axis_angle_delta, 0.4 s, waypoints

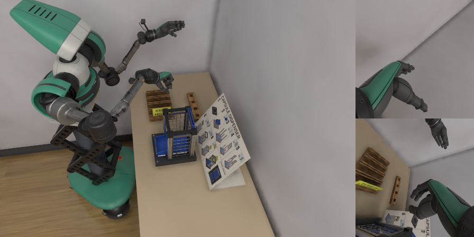R 479 51 302, 49 -1 -87, 13 99 6, 17, tips 14 31 124, 23 64 125, 6 63 125, -10 40 66, -21 39 60. L 501 418 440, 94 -32 10, -30 -94 -17, 96, tips 15 12 123, 21 -106 124, 4 -106 125, -13 -107 122, -28 -104 102. Base. Camera 589 -945 1209, -3 66 -75, 100 8 3

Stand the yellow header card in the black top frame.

right position: -3.4 3.8 -2.7; rotation: 0.04 0.00 1.00 17.8; gripper: 1.8; thumb: 0.0 -0.1 0.0; index: 0.0 -0.1 0.0; middle: -0.1 0.0 0.0; ring: 0.0 0.0 0.0; little: 0.0 0.1 -0.1
left position: 0.0 0.1 -0.1; rotation: -0.44 0.90 0.01 0.1
base: 0.0 0.0 0.0
